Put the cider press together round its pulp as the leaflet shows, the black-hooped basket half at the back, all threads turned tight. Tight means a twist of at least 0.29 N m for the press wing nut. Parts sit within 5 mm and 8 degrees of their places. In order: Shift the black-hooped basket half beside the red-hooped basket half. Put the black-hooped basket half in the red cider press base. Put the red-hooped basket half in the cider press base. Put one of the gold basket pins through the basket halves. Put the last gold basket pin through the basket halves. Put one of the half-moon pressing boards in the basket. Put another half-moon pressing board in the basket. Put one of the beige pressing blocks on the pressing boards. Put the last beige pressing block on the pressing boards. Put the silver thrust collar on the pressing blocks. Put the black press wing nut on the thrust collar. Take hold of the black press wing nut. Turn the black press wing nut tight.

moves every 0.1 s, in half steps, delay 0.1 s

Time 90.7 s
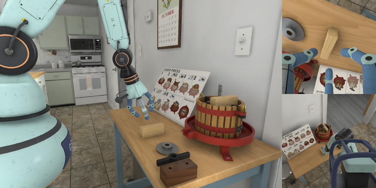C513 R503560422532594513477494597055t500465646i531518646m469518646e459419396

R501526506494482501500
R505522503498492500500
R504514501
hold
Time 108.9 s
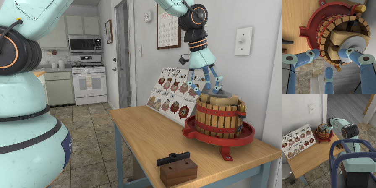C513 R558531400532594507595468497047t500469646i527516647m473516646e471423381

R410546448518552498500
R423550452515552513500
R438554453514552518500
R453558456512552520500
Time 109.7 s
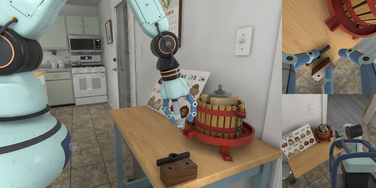C513 R532554380523597501565486425047t500469646i527516647m473516646e468420375

R477560466504546532500
R482556473502536528500
R486552480500524520500
R492538489500514512500
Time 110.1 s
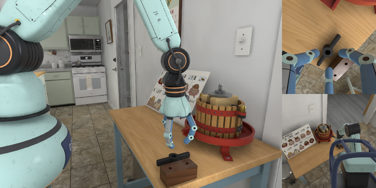C513 R527567373504600500540498409047t500469646i527516647m473516646e479429372

R497526496
R500514500
hold
hold
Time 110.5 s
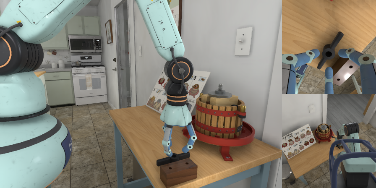C513 R526572372500600500536500407047t500469646i527516647m473516646e483434371

R500510500
R498522500
R498532500
R500536500500500498500t500504500i496497500m504498500
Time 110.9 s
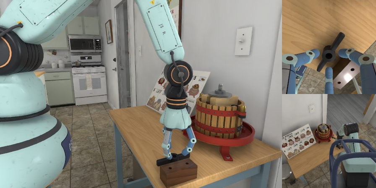C513 R526575372500600500537500407047t500469646i527516647m473516646e485435371

R500530500
R500518500i495497500m504498500
Rt500504500i496498500m504498500
hold
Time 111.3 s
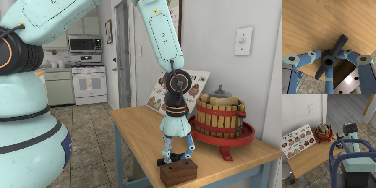C513 R526581372500600500537500407038t500472646i523513647m477514646e488440372

Rt500504500i495497499m504498500
R500500500t500504501i495497500m504497500
Rm499500500
Rt500505498i493495497m507495497
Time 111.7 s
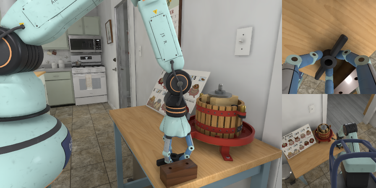C513 R526581372501600500537500407032t500476647i520512647m479513647e488440372

Rt500518491i478486486m523486486
Rt500529482i466479472m536478473
Rt500532479i464478468m538477468
Rt500529482i467480474m534478473
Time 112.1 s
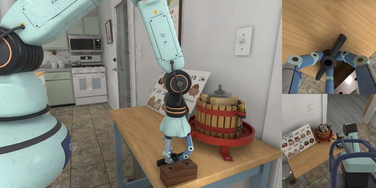C513 R526581372500600500537500407026t500478646i517510645m482512645e488440372

Rt500523487i473484482m528481480
Rt500521489i474485483m526481482
hold
hold
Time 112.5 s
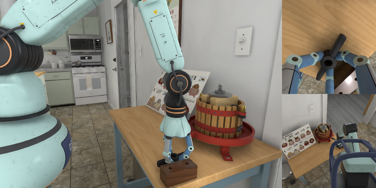C513 R526581372501600500537500407026t500478645i517510645m482512645e488440372

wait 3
R500496500
hold
hold
Rt500522488i474486483m526480481
hold
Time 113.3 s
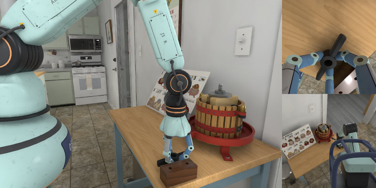C513 R526581372501600500537500407026t500478645i517510645m482512646e488440372

R500494500
R500484500
R500470500
R500456500500496500500
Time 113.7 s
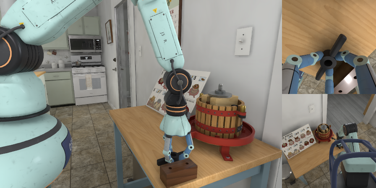C513 R526579372501600500537500407026t500478645i517510645m482512645e487439371

R505444503500490500500t500526486i471484480m529478478
R510436508500480500500t500529483i468482476m533476473
R515432513500466500500t500531480i466480472m536475469
R522432518500454502500
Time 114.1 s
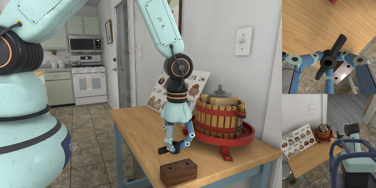C513 R527568372501600500544500410026t500478645i516510645m481511645e481431372

R529432521500444502500
R531434524500438500500t500531481
R532432526500434500500
R529434525500436500500
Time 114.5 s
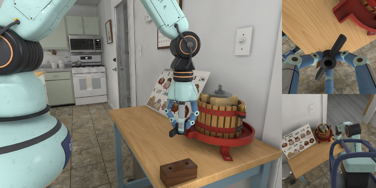C513 R533553377501600500576499435025t500479645i516510645m481511645e475425373

R531432524500438500500
R531434524502436500500
R531436524502436500500
R532440526500436500500
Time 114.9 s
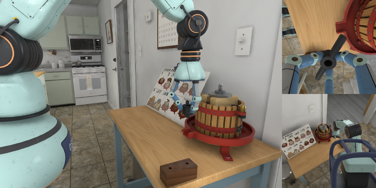C513 R539539382501600500597499477025t500479645i516510645m481511645e471422375

R532450526500438500500
R532458528500436500500
R532468530500436500500
R532474530500436500500
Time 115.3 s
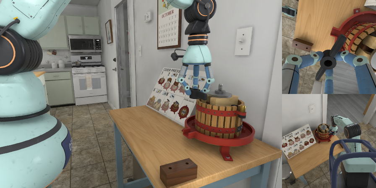C513 R546528388501600500597499525025t500479645i516510645m481511645e471422377

R534478530500436500500i467480474m535474469
R533478532502436500500
R533478532502436500500
R533476532500438500500
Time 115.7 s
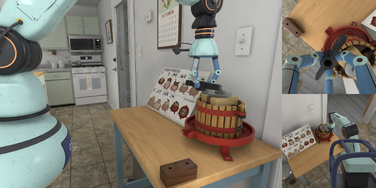C513 R553523395500600500574500567025t500479645i516510645m481511645e474426380

R533478532500436500500
R535480532500440500500
R538482529502448500500
R544488528502460500500
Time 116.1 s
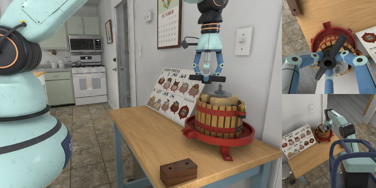C513 R560518402500600500536500593025t500479645i516510645m481511645e479431383

R550496527500474500500
R554502526500486500500t499532480m536474468
R551506522
R540506517
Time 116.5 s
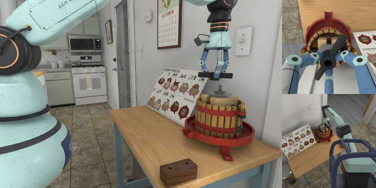C513 R571517408499600500515500599025t500479645i516510645m481511645e488443386

R526502509500500498500
R513500506i468481475
hold
R502498500
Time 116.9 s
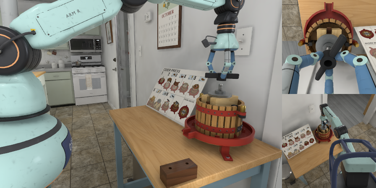C513 R577518410500600500514500599025t500479645i516510645m481511645e493453388

hold
hold
R498504498502500498500
R496510499501500496500
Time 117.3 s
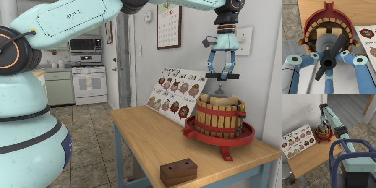C513 R577518410500600500514500599025t500479645i516510645m481511645e494453388

R496514499499500494500
R496516501
R498514500500500498500
R500510500500506498500t499532479i469481476m535474468
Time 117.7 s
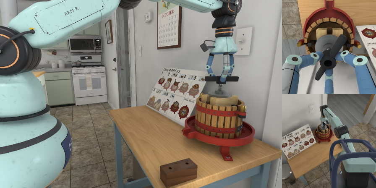C513 R577521410503600500514500599025t500479645i516510645m481511645e492450388

R500504500500532498500
R500500500500558500500
R500500500500572500500
R500500500500576500500
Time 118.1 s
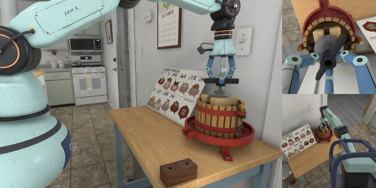C513 R577523410503600499536499593025t500479645i516510645m481511645e491450388

R500500500500574500500
R500500500500576500500
R500500500500574500500
R500500500498576500500
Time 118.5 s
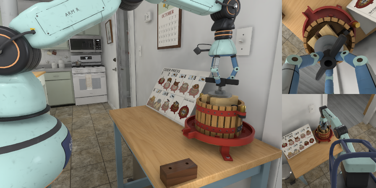C513 R577523411503600498580499560025t500479645i516510645m481512645e492451389

R502500500498576500500
R502500500500570500500
R500498498500542500500t499531480i469481477
hold
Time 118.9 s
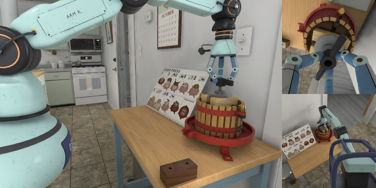C513 R577523411501600497600499509025t500479645i516510645m482511645e493453389

R500498500500502500500
Rt499532480m535473468
R500500498t499525486i476486485m529478478
Rt500509496i491495496m511491495
Rt500499500i501500500m499500500
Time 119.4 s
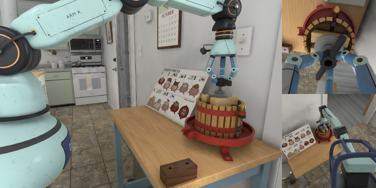C513 R577523411501600497600499502026t500479645i516510645m482512645e493453389

Rt500497500i502501500m497501500
Ri502501500
R498502500m498500500
R498500500t500496500i505503500m496502500
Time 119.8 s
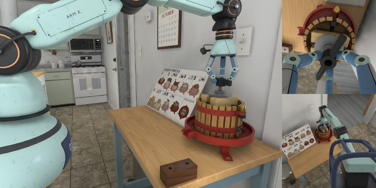C513 R577523410501600497600499502032t500475645i519512646m480513646e493453389

R498496498505500493500t500495501i507504501m494502501
R497492496509500484500t500493501i510505501m491503501
R495488495506500480500i507503501
R495490497504500479500t500494500i506503500m494503500
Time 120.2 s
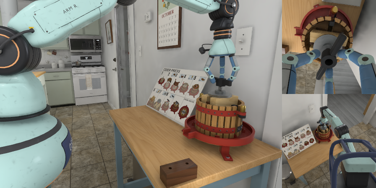C513 R577522410509600501600491502046t500469646i527516646m473516646e490447388

R496492501502500479500t500496500m497502500
R494490499502500479500t500494500i504503500m496502500
R494490499502500479500i503502500
R494490499504500479500t500495500i505503500m495503500
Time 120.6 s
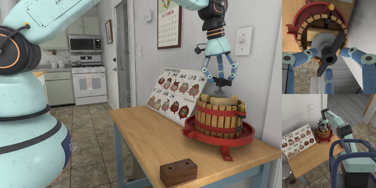C513 R576520410524597502597476502057t500463646i531519646m468518647e482436386

R494492499502500479500i504502500
R492490500502500479500t500495500i505503500m495503500
R490490500502500479500
R493492505502500481500
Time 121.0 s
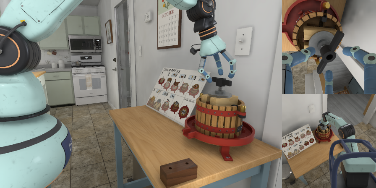C513 R575518410539592504592461502068t500458646i536521646m463521647e475428385

R507494535502500487500
R523498567
R554502567
R580504541
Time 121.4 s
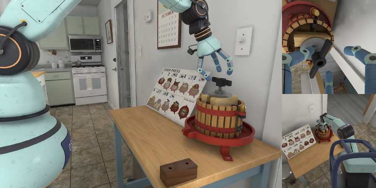C513 R579517419546589505589454501071t500456646i538522646m462522647e473427388

R588502501
R583502465
R561502435
R532502416t500502501
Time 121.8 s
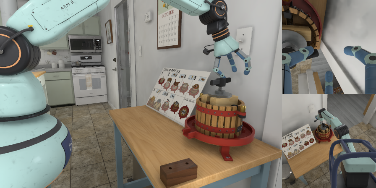C513 R596517417545589505589455501072t500455646i538522646m462522647e486442390

R494500409
R461500416
R430500445
R412500477
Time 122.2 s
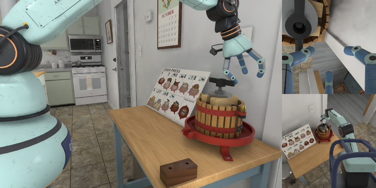C513 R593517400546589505589454501070t500458647i538522646m462522647e484437382

R411500516t500498500
R424502548t500497500
R452502575
R485502589
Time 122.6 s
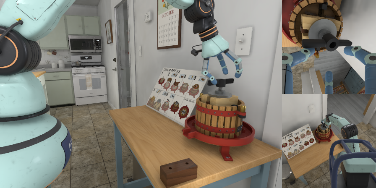C513 R576518405546589505589454501071t500457647i538522646m462522647e472424382

R523502587
R556502575t500498499
R578502542
R589502507
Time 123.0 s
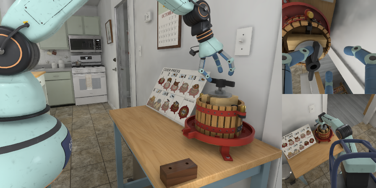C513 R582518422545589505589455501073t500454647i538522646m462522647e476430390

R586502469t500502500
R568502440
R535502418t500503500
R501500410t500503500
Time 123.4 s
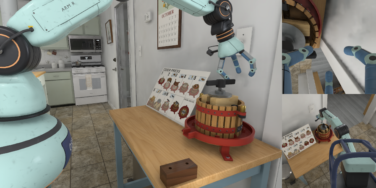C513 R598518413545589505589455501073t500454646i538522646m462522647e488444389

R462500420t500503500
R432500436
R413502472
R410502508t500499501
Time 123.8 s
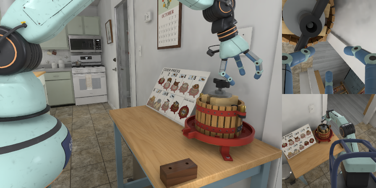C513 R589518398546589505589454501070t500459646i538522646m462522647e482434381

R421502546t500497501
R445500572
R482502585t500497500
R516502589t500497500
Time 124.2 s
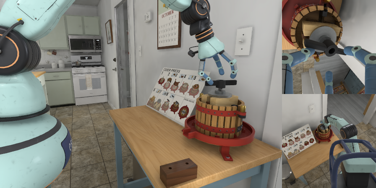C513 R574519409546589505589454501071t500457647i538522646m462522647e471424383

R552504575
R577502550
R588502511
R589502476t500501500
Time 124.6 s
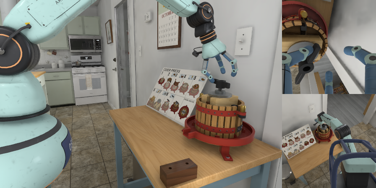C513 R586519422545589505589455501073t500454647i538522646m462522647e479434391

R568502442t500502499
R541502418t500503499
R503500412
R469500416t500503500
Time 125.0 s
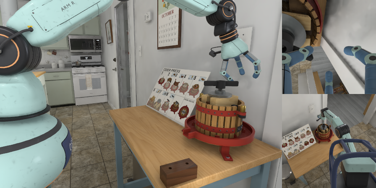C513 R599520409545589505589455501072t500455646i538522646m462522647e488444387

R437498437
R415500464
R409502502t500498501
R416502539
